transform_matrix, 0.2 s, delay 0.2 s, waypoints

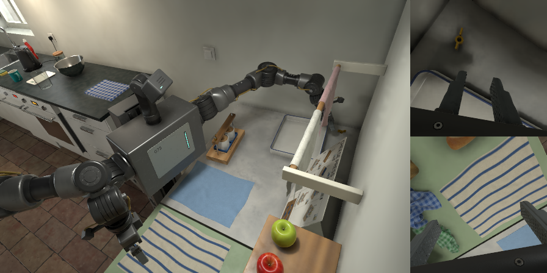R 360 -331 331, 0 0 -100, -98 18 0, 110. L 482 773 88, 36 24 -90, 56 -83 0, 34. Base. Camera 819 -353 1026, -59 46 -66, 70 70 -14
right matrix: -0.183 -0.983 0.002 0.360 -0.983 0.183 0.001 -0.331 -0.002 -0.002 -1.000 0.331; gripper: 0.110
left matrix: 0.743 0.564 0.359 0.482 0.508 -0.826 0.244 0.773 0.434 0.001 -0.901 0.088; gripper: 0.034
base: 0.000 0.000 0.000

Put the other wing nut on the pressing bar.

right matrix: -0.183 -0.983 0.002 0.360 -0.983 0.183 0.001 -0.331 -0.001 -0.001 -1.000 0.331
left matrix: 0.689 0.628 0.362 0.495 0.554 -0.778 0.295 0.807 0.466 -0.003 -0.885 0.088; gripper: 0.032
base: 0.000 0.000 -0.001
